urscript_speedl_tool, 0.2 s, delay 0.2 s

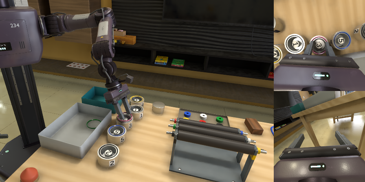R -569 619 626, 98 7 20, 19 21 -96, 110. L -34 473 696, 37 90 -24, -54 0 -84, 41. Camera 1283, 2 46 89, 100 -4 0

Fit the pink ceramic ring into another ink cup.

speedl(in_tool([0.000, 0.000, 0.000, 0.00, 0.00, 0.00]), a=5) # right
rq_move(0) # right
speedl(in_tool([-0.007, 0.000, 0.010, 0.00, 0.00, 0.00]), a=5) # left
rq_move(156) # left
